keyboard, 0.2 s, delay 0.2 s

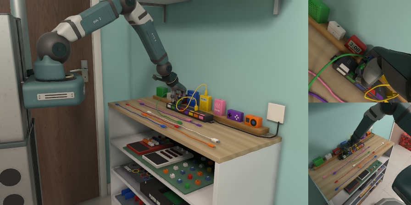R 131 345 1356, 0 100 6, 81 -3 59, 4, tips 18 33 107, 19 59 108, 7 45 63. Base. Camera 376, 0 24 97, 100 -1 0

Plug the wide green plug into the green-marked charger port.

> f1 x4
